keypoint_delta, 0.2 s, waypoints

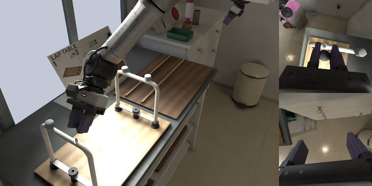R 569 544 1520, -38 91 19, 46 0 89, 94. L -163 470 478, -34 76 -56, -85 0 52, 25. Base. Camera 760, 0 60 80, 100 -1 0

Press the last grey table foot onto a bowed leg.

R500500500500500500500500500 L498502497522499487480499513 B500500500
